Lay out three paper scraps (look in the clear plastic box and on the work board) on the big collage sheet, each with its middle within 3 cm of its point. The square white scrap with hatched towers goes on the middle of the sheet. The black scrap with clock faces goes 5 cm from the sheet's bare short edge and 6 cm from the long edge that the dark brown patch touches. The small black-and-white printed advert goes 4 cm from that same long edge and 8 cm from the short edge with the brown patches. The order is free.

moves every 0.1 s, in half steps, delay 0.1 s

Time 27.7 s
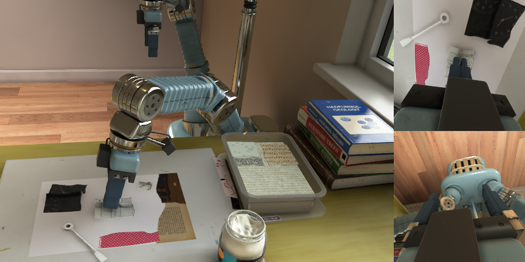C531 R470605553500600500478500597094e491584620 L467634400479596484477511597011e519606473

hold
hold
hold
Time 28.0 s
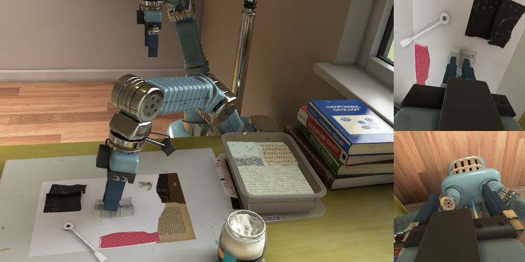C531 R470605553500600500478500597094e491584620 L467634400479596484477511597016e519606473

L508476513
L515454526500500500540
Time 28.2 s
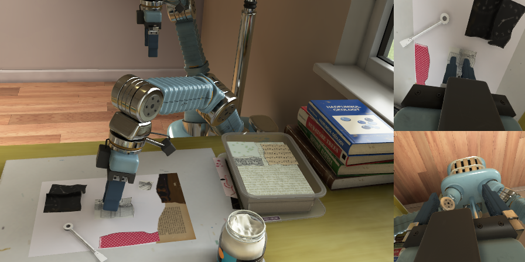C531 R470605553500600500478500597094e491584620 L467634400479596484477511597016e519606473

L528438549502500500540
L536436566508500497540
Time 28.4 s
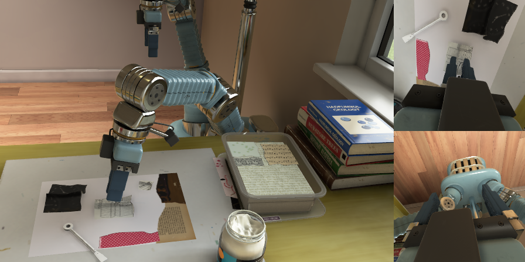C531 R470605553500600500478500597094e491584620 L469629403479596484477511597023e520604474

L544436579509498495540
L546442583511498493540
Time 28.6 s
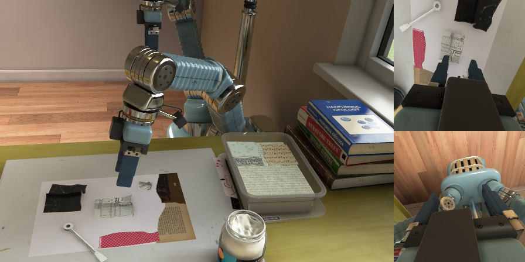C531 R470605553500600500478500597094e491584620 L472623409480597486477509597044e523600478

L546444585513500492538
L541450576513500492500
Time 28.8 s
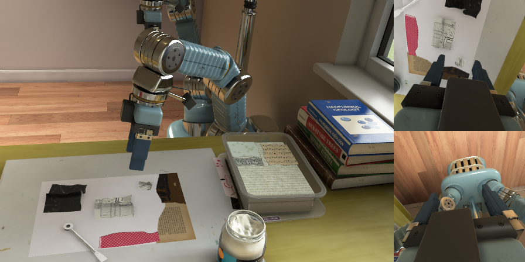C531 R470605553500600500478500597094e491584620 L478616420483598490477506597068e527596483

L533460559509500495500
L523474540505500495500
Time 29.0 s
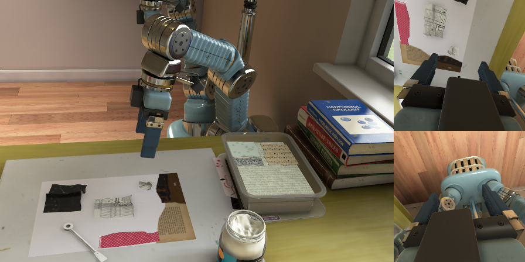C531 R470605553500600500478500597094e491584620 L482611427485599494477502597094e530593487

L511486521504500498500
hold
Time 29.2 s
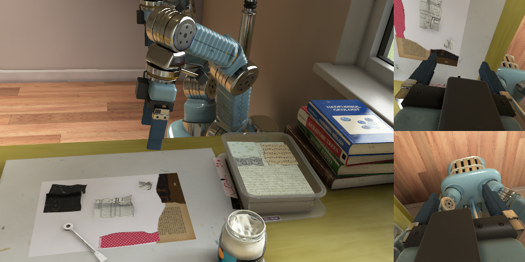C531 R470605553500600500478500597094e491584620 L483610430486599495477501597094e531592489

hold
hold
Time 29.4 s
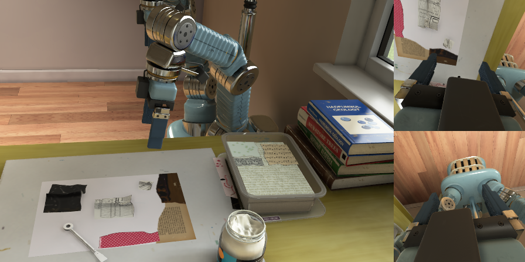C531 R470605553500600500478500597094e491584620 L483609431486599496477501597094e531592489

hold
hold
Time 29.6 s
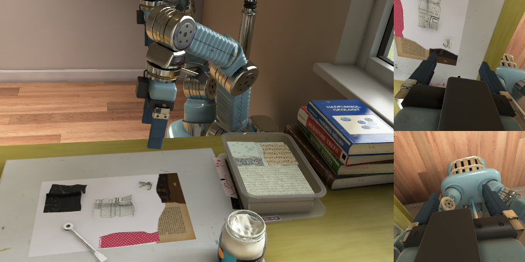C531 R470605553500600500478500597094e491584620 L483609431486599496477500597094e531592489

hold
hold
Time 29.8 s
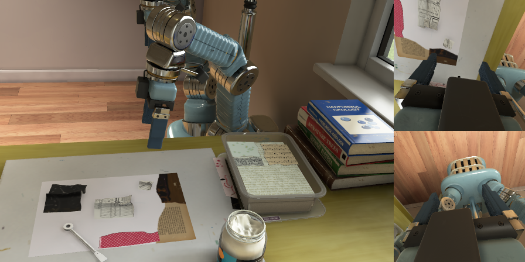C531 R470605553500600500478500597094e491584620 L483609431486599496477500597094e531592489

hold
hold
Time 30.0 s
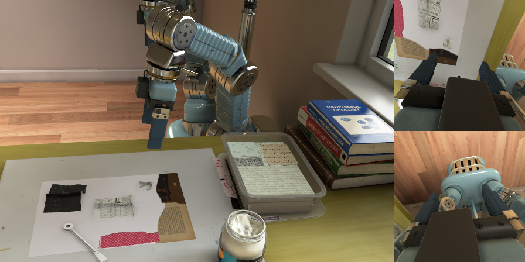C531 R470605553500600500478500597094e491584620 L483609431486599496477500597094e531592489

done
